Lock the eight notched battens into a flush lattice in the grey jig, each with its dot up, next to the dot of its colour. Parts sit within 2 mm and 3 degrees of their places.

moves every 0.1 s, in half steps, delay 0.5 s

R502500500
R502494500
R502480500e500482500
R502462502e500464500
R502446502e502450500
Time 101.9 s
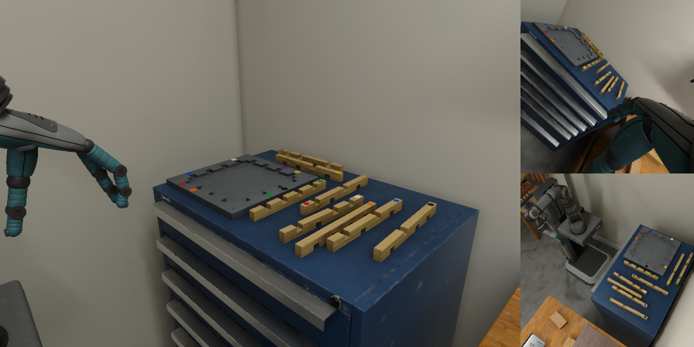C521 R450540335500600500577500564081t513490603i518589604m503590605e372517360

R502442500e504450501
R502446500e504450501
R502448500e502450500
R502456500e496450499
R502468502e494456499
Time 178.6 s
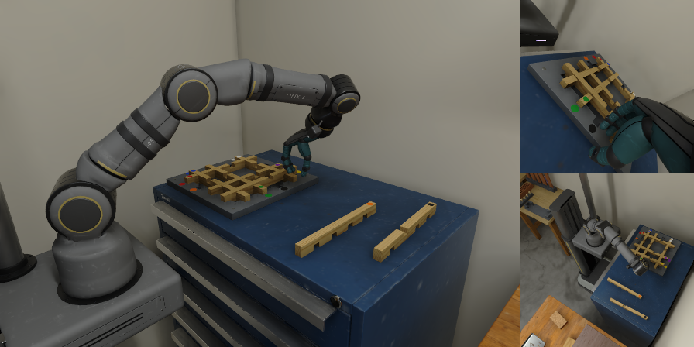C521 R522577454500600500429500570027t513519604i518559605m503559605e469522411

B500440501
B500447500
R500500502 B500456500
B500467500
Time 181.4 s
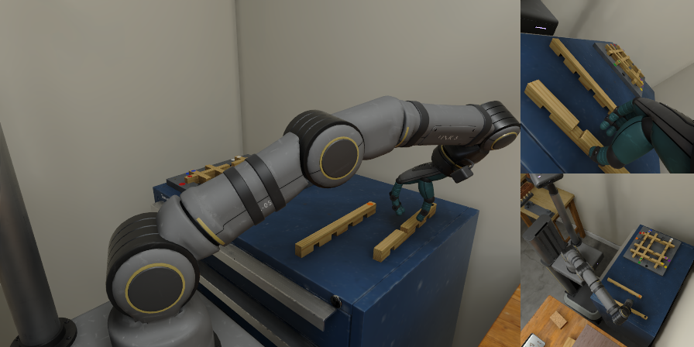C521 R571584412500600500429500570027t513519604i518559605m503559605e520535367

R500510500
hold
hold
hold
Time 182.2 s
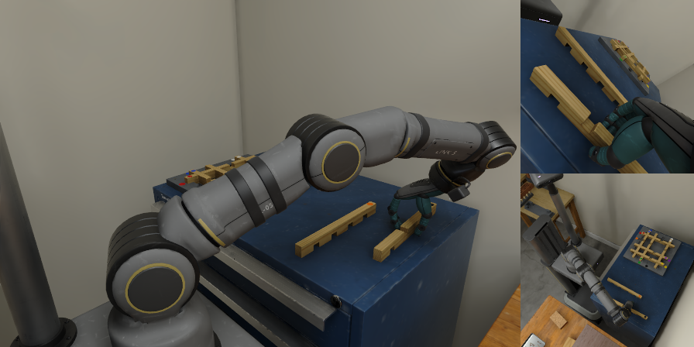C521 R571593412500600500428500570027t513519604i518559605m503559605e520537368

Rt500507499i500493499m500495499
Rt500510499i500490499m500492498
Rt500515497i500489498m500490497
Rt501519495i499487496m500490496
Rt501523493m500490495
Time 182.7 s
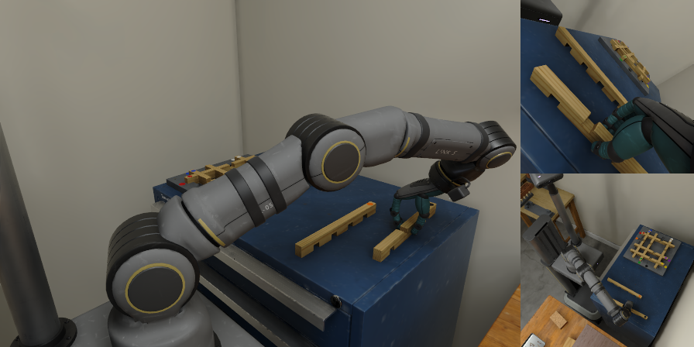C521 R571592412500600500428500570013t514526605i518552606m504552606e520537368

Rt500522493m500490494
hold
hold
R500474500
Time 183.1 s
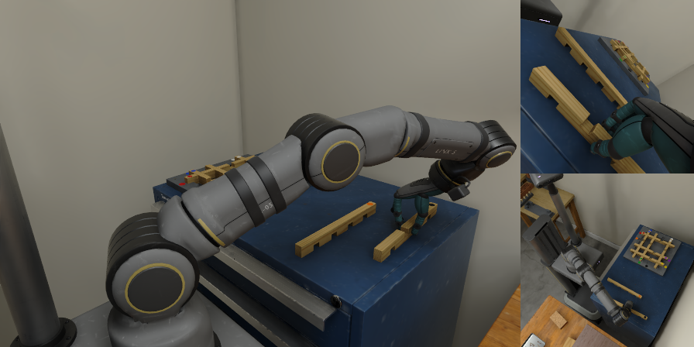C521 R571592412500600500428500570011t513526606i519549607m503549606e520537368

R497448503500502500500
R481426520500512498500
R457426541500526500500
R426444568500542500500
R404468590500554500500
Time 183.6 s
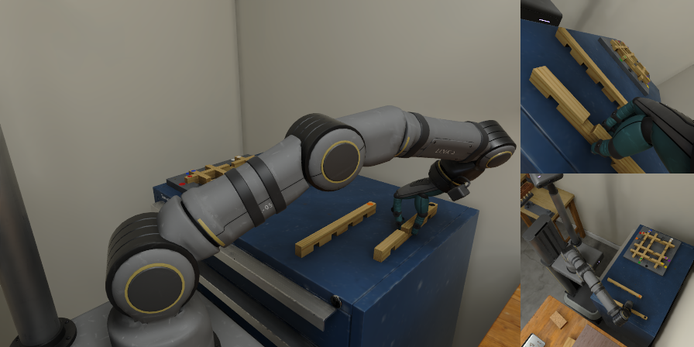C521 R571592412500600500428500570010t513526606i518549607m502549605e520536368

R391488601500560500500
R386496604500564500500
R386500604500564500500
R388500604500564500500
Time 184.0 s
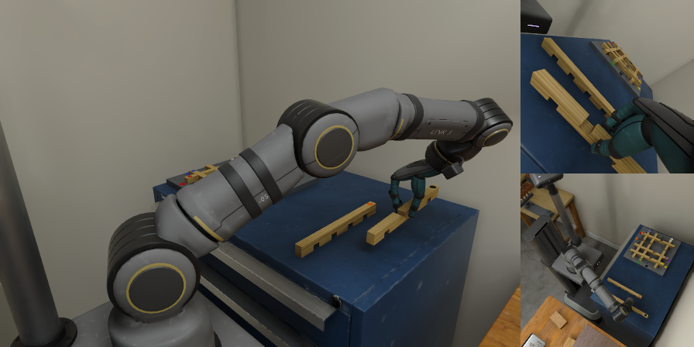C521 R568582415500600500433500574010t513526606i518549607m502549605e516530367

R388500604502564500500
R390498605502564500500
R390498605500564500500
R390498605500564500500
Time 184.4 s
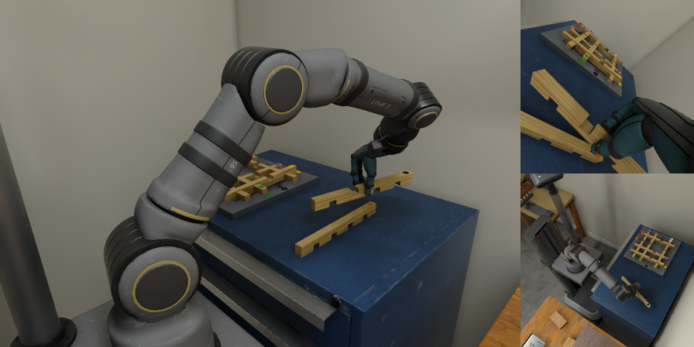C521 R547578435500600499468501595010t513526606i518549607m502549605e495510367

R387498606502564500500
R387498606502564500500
R390500603502562500500e415534578
R398504596502560500500
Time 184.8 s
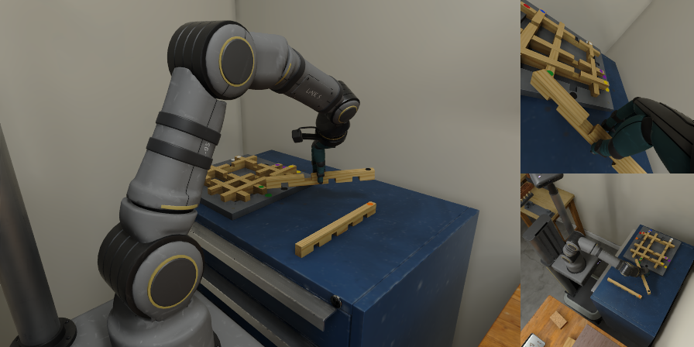C521 R529578451500600499503501600010t513526606i518549607m502549605e484506369

R412510581502550500500
R428514565500540500500
R453518542500528500500
R473518526500518500500
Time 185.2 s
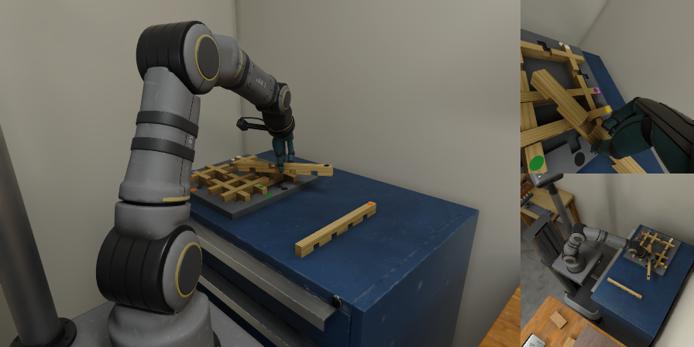C521 R507578473499600499545502589010t513526606i518549607m502549605e469508381

R489512510
R497506503502502500500
hold
hold
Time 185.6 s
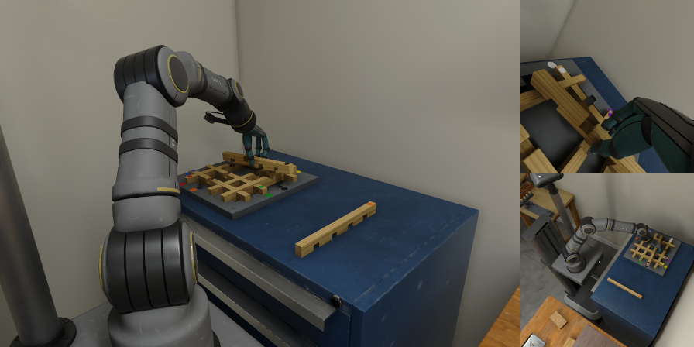C521 R492580487499600499569502572010t513526606i518549607m502549605e458518392

hold
hold
hold
R504498499
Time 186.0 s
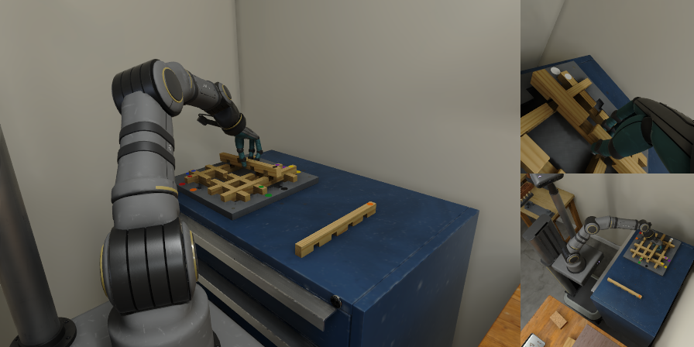C521 R489582489499600499573501568010t513526606i518549607m502549605e457520394

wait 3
R502500499499498504500
R502502499499496506500
R502508499
R502512499
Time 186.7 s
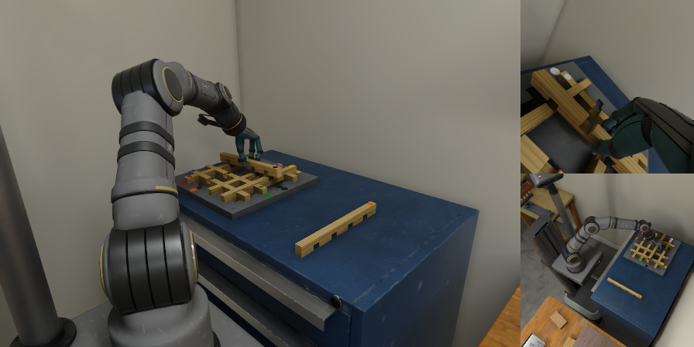C521 R489582489499600500573501568010t513526606i518549607m502549605e457520394

R502518499500500502500
R502518499
R503514497
R500508498
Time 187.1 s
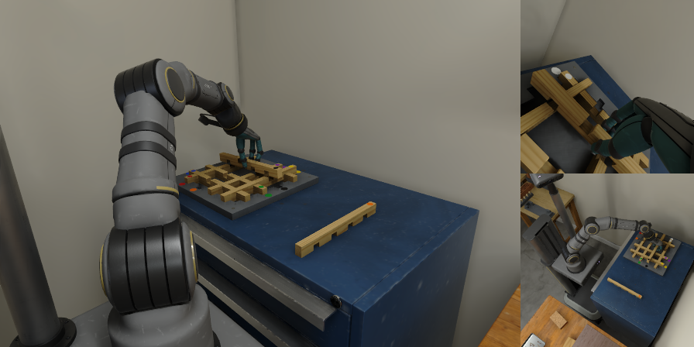C521 R489583489497600499572503569010t513526606i518549607m502549605e458519394

R500504500
R502502500
R504502501
hold
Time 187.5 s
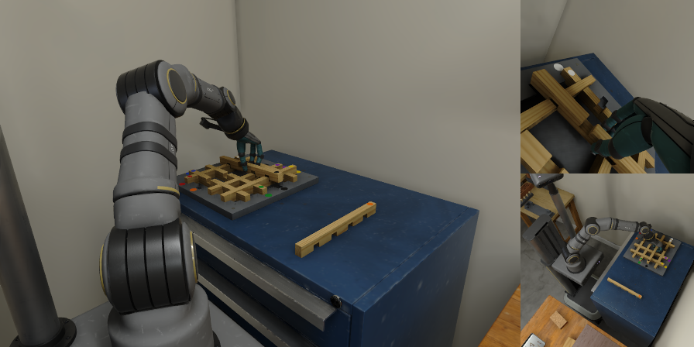C521 R489586489496600499572504569010t513526606i518549607m502549605e458520395

R502500499502500500500
R500500498
R500502498503500503500
R500504498503500503500
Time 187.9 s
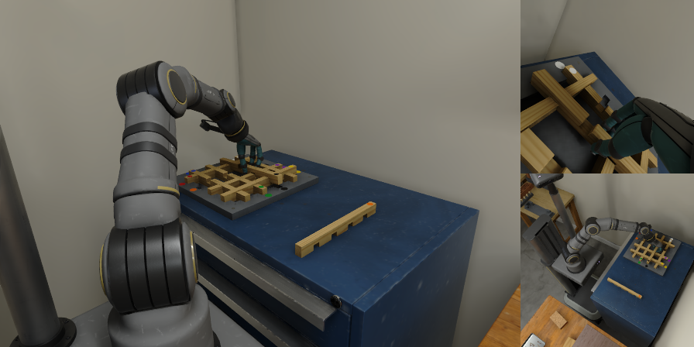C521 R489587489496600499572504569010t513526606i518549607m502549605e458520395

R501506496503500503500
R499504498503500503500
R502502500
R503502503501500502500
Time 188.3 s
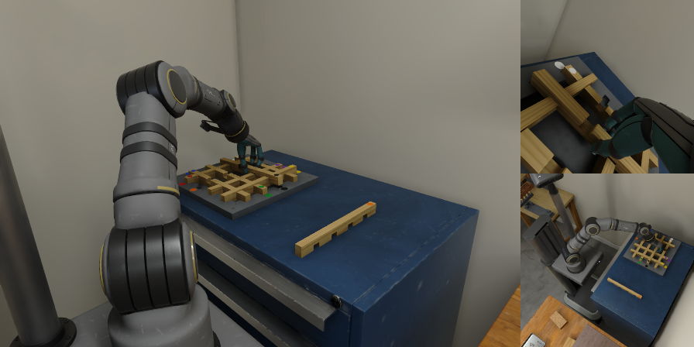C521 R489587490496600499572503569010t513526606i518549606m502549605e458520395

R504502501
R501502496
R501506496
R503508497
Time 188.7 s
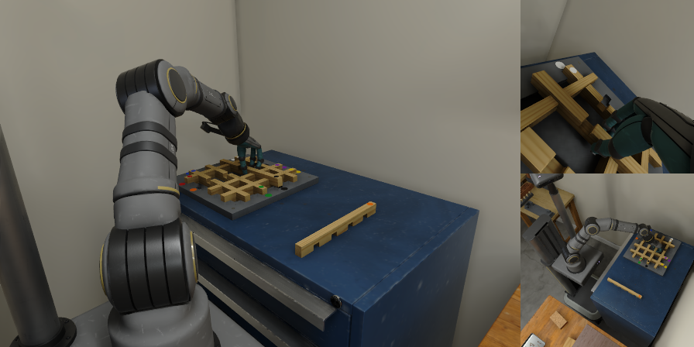C521 R489588489494600502572503569010t513526606i518549607m502549605e458520395

R502508499
hold
hold
hold
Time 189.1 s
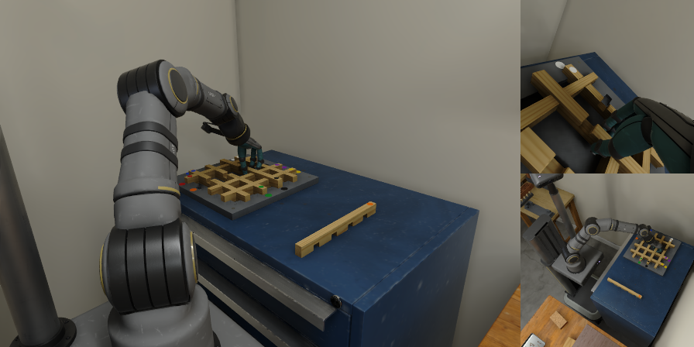C521 R489589489493600502572503569010t513526606i518549606m502549605e458520395

Rt499503499i500494498m501500500
R502498499t500499500i500499500m500499500
R502494499i500501500m500501500
R502488499t500499500i500502500m499501500
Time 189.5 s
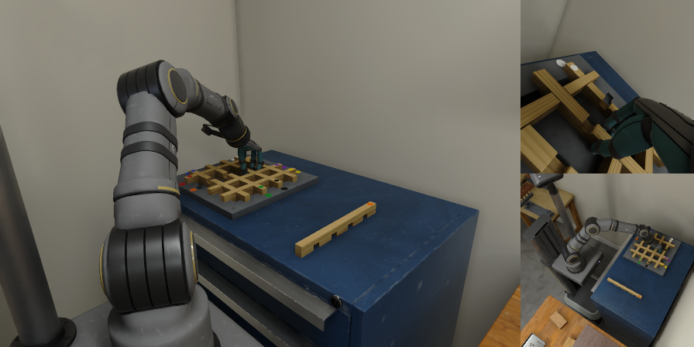C521 R489590489493600502572503569010t513526606i518549606m502549605e458520395

R502472499t500499500i500502500m500502500
R503456495500502500500t500498500i500503500m500503500
R513444481500510500500t500495499i500507499m500508500
R526442461500524500500t500495498i500509499m501510500
R546454431500542498500t500497498i500506499m501506500
R562470406499558498500t500499499
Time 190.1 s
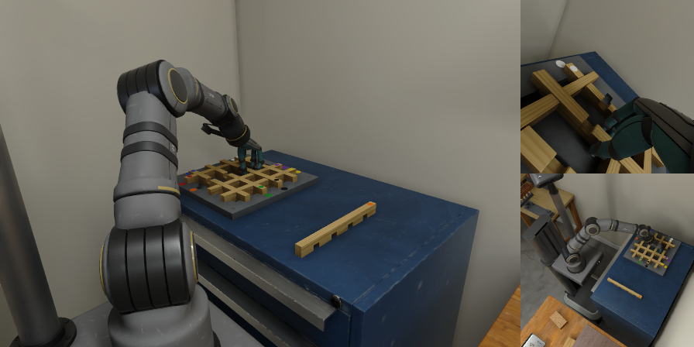C521 R489589489493600502572504569015t513523606i518551607m502550605e458520395

R572486390499568498500m501500500
R578496385497572497500t500501500
R578500385497572497500
R578500385497572497500
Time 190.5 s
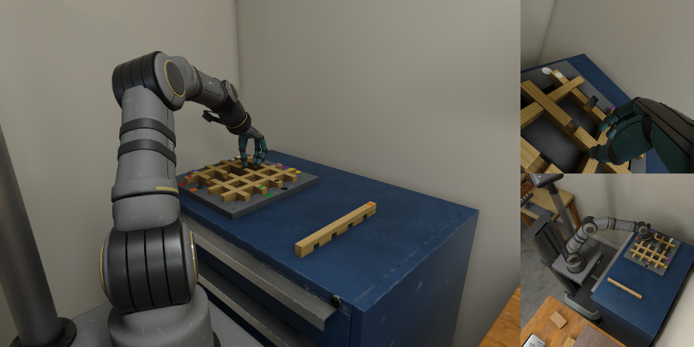C521 R492580485494600503578503563026t513519605i518558606m502558605e458517391

R576500385496572499500
R578500385496572499500e500494490
R578502385496572499500
R578502385496572499500
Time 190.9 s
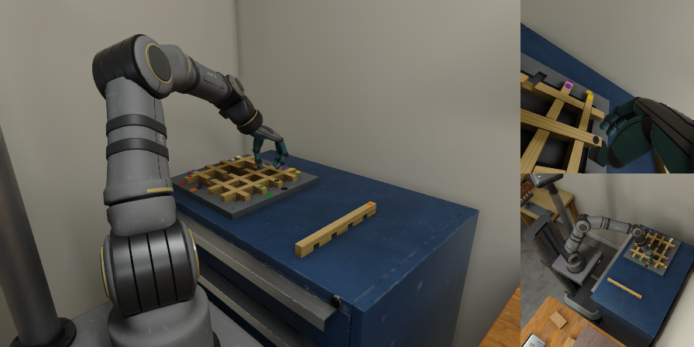C521 R505577466496600504596502527028t513519605i518559606m503559605e456511384

R578506385494572499500
R575510387494570499500
R566518401496562501500
R555524419498550501500
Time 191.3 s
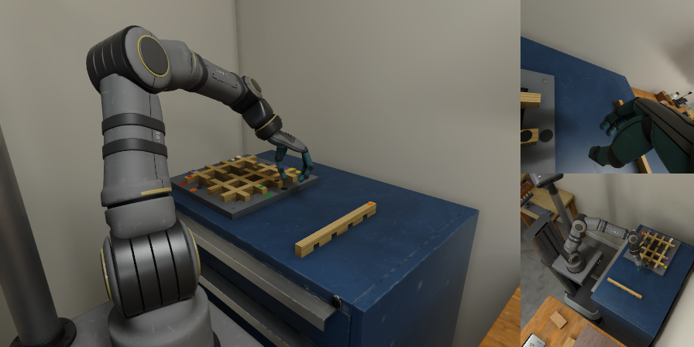C521 R520577444499600504597502477027t513520605i518559606m503559605e456508380

R538530446498534500500
R522530468498520500500
R510520486
R505510495
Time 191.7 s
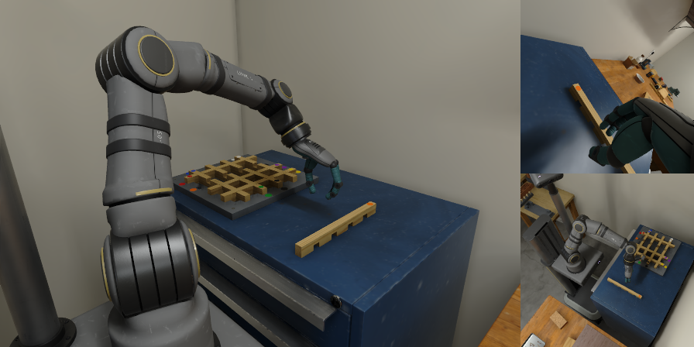C521 R532578426500600501581500442027t513520605i518559606m503559605e459509381

hold
hold
hold
hold
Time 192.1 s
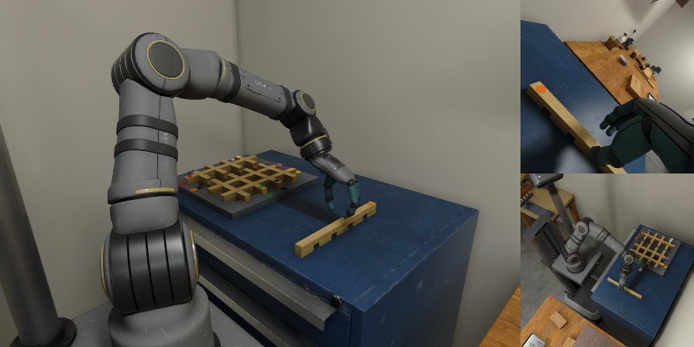C521 R538584416500600500567500426027t513520605i518559606m503559605e462511385

hold
hold
R500500500
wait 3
R502512500
R502524500
R502536499
R500538498
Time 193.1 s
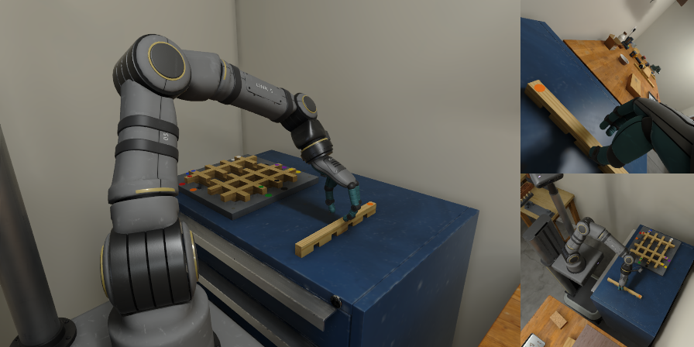C521 R538584416500600500568500426027t513520605i518559606m503559605e462512386

R502532499
R502520499
R502510500
hold
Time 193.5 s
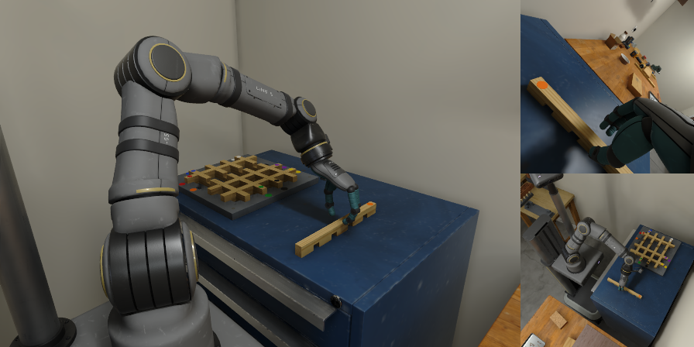C521 R538587416500600500568500426027t513520605i518559606m503559605e462512386

hold
hold
Rt501507500i500494500m500494500
Rt501511500i500492501m500490500
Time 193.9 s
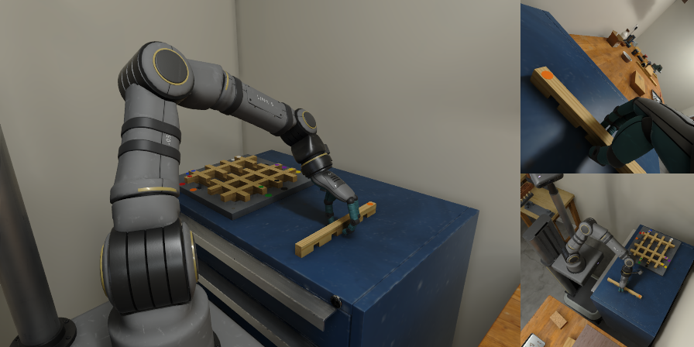C521 R538592416500600500568500426027t513520605i518559606m503559605e462514389

Ri500492500
Ri499493500
Rt500507499i499493499m500494499
R500500498t500510498i499490498m501492498
Rt500514496i499490496m501490496
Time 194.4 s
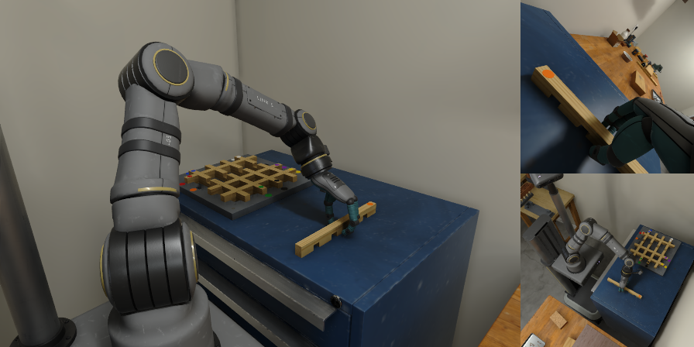C521 R538593416500600500568500426022t513522605i518557606m503557606e462514389

Rt501518495i500490497m501489495
Rt501520494m500489494
Rt500522493m500490494
hold
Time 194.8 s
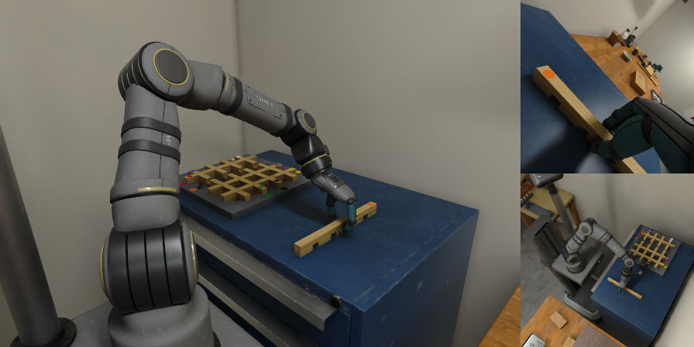C521 R538592416500600500568500426012t513526606i518551607m503551606e462514389

hold
R502474499
R501446502500498500500
R494426517500482500500
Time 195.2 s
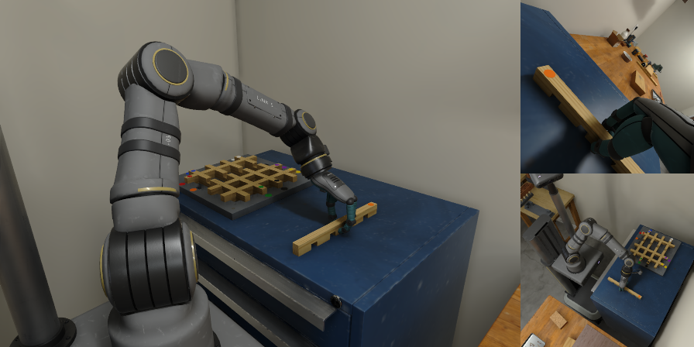C521 R538592416500600500568500426011t514526606i518550606m503549606e462514389

R485428537500462500500
R474448562500438500500
R469470577500422502500
R464488586500412502500
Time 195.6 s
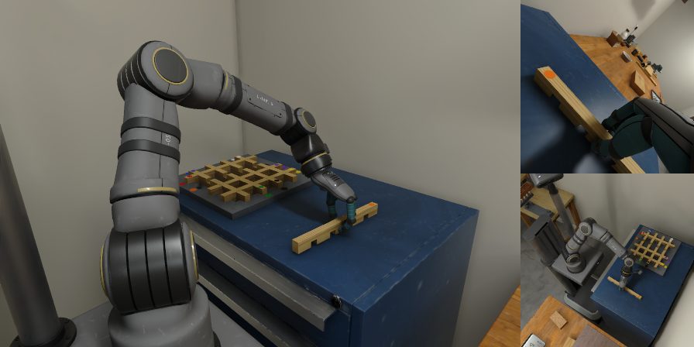C521 R538590416500600500568500426011t513527606i518550607m503549605e462514388

R462496585500410502500
R459500585500408500500
R457500582502408500500
R455500582502410500500
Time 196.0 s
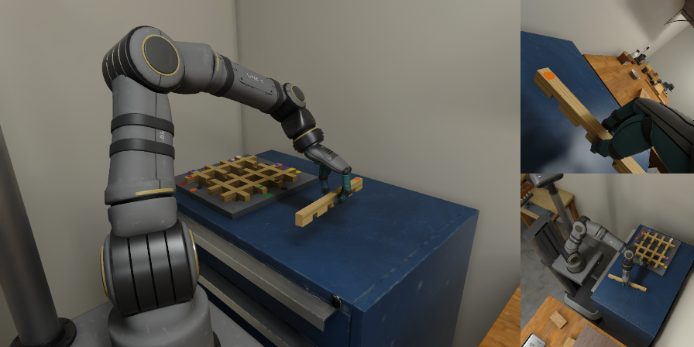C521 R534578426500600500588500452011t513527606i518550607m503549605e460508380

R454498579502410500500
R452498577500410500500
R449498574500410502500
R445498573500410502500
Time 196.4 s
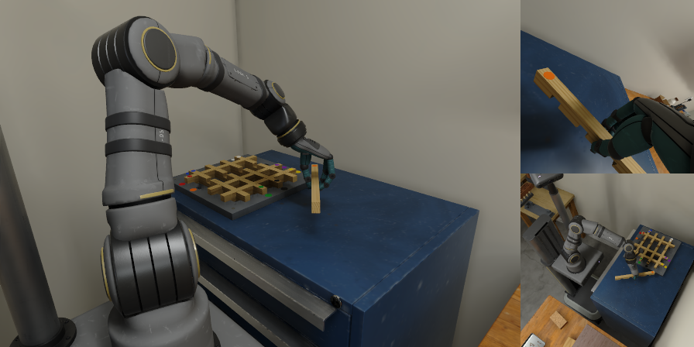C521 R526578441500600499600501508011t513527606i518550607m503549605e461505374

R443498571501410502500
R440500568501410502500
R439500565501410502500
R435500564500408502500
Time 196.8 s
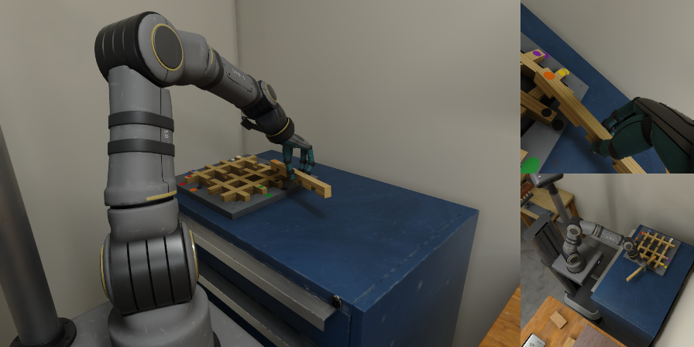C521 R517578455500600498580501560011t513527606i518550607m503549605e464504373

R431500563500408502500
R427500560500408502500
R426502558501410502500
R427504554501412502500
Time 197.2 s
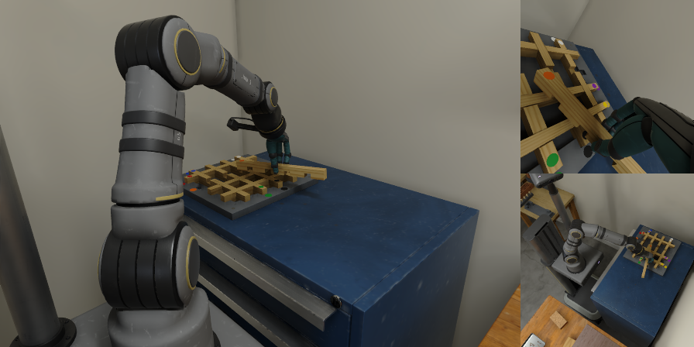C521 R508578467501600498542502591010t513527606i518550607m503549605e468505374

R432508551501416502500
R440510543500428502500
R453514534500442502500
R466516522500460502500
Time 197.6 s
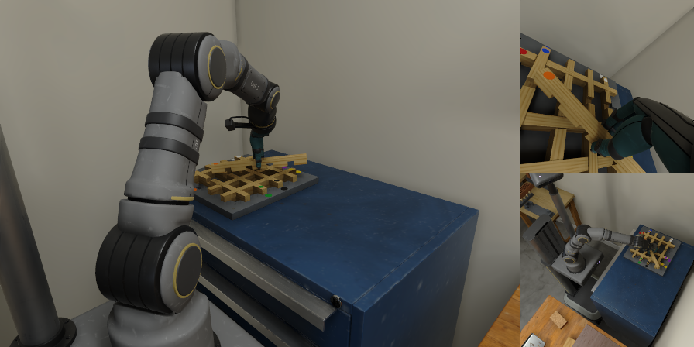C521 R493578479503600498480503598010t513527606i518550607m503549605e478511383

R480518514502476500500
R492512506502488500500
R498506500
hold
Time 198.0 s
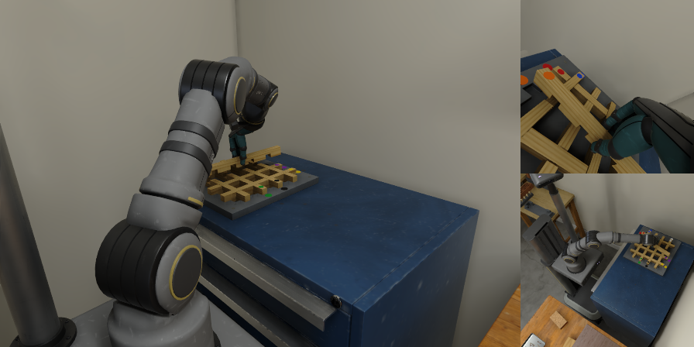C521 R483580487503600499441503581010t513527606i518550607m503549605e482519391

hold
hold
hold
hold
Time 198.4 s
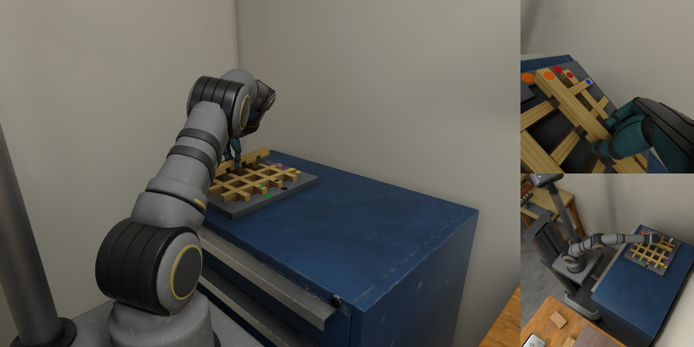C521 R479583490502600500429502570010t513527606i518550607m503549605e483527397

hold
R502496499
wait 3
R501506496498500501500
R503512497498498501500
R503518497
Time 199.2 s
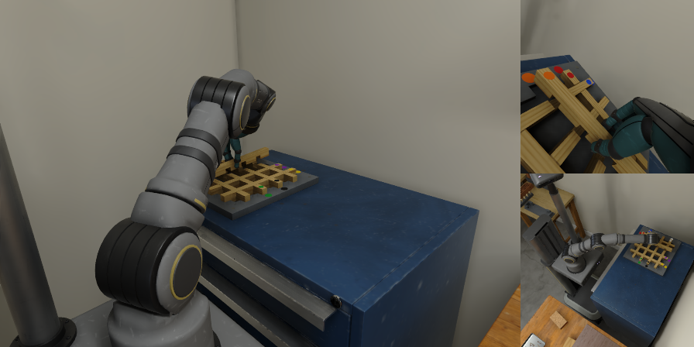C521 R479583490502600500429502571010t513527606i518550607m503549605e483526397

R502518499
R502514499
R502508499
hold
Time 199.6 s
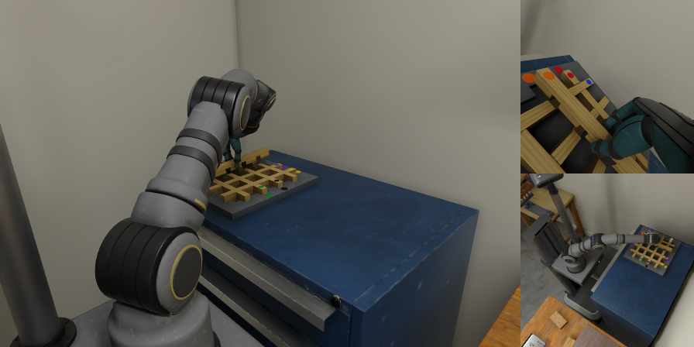C521 R479583489502600499429502570010t513527606i518550607m503549605e484527397

R500502500
R500500502
R500500502
R500500498e491498502
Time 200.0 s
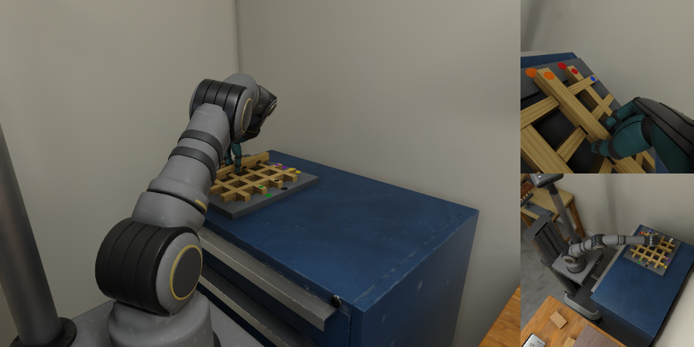C521 R479586489502600498429502570010t514527606i518550607m503549605e484528398

R503500497500500502500
R503504497497500503500
R505506497494500507500
R503508497
